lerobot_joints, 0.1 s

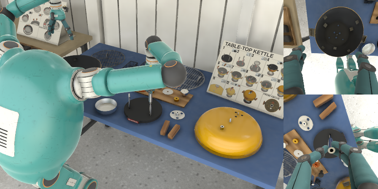R joints 105 104 -75 128 -73 84 71, 377 -330 177, -3 2 -100, -92 40 4, 6, tips 0 -13 145, 12 10 146, -12 10 146. L joints 106 80 -44 112 -68 113 -26, 422 253 311, 0 0 -100, 0 -100 0, 126, tips 0 75 145, 12 -74 147, -12 -74 147. Torso joints 404. Base. Camera -687 -912 987, 71 42 -57, 51 -86 -1
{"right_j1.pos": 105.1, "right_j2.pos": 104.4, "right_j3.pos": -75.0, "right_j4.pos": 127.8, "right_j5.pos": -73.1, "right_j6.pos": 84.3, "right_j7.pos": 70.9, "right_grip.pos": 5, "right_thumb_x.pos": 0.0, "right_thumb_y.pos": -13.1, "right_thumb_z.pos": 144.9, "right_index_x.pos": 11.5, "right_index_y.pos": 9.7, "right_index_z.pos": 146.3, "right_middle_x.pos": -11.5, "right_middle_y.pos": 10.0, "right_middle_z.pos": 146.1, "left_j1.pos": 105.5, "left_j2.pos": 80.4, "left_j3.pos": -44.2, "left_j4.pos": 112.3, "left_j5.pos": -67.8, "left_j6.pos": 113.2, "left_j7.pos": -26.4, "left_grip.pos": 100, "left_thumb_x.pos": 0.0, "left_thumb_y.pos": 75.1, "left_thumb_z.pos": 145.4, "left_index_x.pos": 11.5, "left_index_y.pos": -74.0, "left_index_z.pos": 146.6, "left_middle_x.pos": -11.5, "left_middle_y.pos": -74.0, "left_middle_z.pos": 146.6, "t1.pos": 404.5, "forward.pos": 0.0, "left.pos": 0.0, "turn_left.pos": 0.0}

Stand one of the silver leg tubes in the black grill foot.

{"right_j1.pos": 104.4, "right_j2.pos": 104.3, "right_j3.pos": -75.2, "right_j4.pos": 128.1, "right_j5.pos": -73.7, "right_j6.pos": 83.6, "right_j7.pos": 71.0, "right_grip.pos": 0, "right_thumb_x.pos": 0.0, "right_thumb_y.pos": -1.2, "right_thumb_z.pos": 139.6, "right_index_x.pos": 11.5, "right_index_y.pos": 0.7, "right_index_z.pos": 142.6, "right_middle_x.pos": -11.5, "right_middle_y.pos": 0.8, "right_middle_z.pos": 142.1, "left_j1.pos": 105.5, "left_j2.pos": 80.4, "left_j3.pos": -44.2, "left_j4.pos": 112.3, "left_j5.pos": -67.8, "left_j6.pos": 113.2, "left_j7.pos": -26.4, "left_grip.pos": 100, "left_thumb_x.pos": 0.0, "left_thumb_y.pos": 75.1, "left_thumb_z.pos": 145.4, "left_index_x.pos": 11.5, "left_index_y.pos": -74.0, "left_index_z.pos": 146.6, "left_middle_x.pos": -11.5, "left_middle_y.pos": -74.0, "left_middle_z.pos": 146.6, "t1.pos": 404.5, "forward.pos": -0.1, "left.pos": -0.2, "turn_left.pos": 0.0}
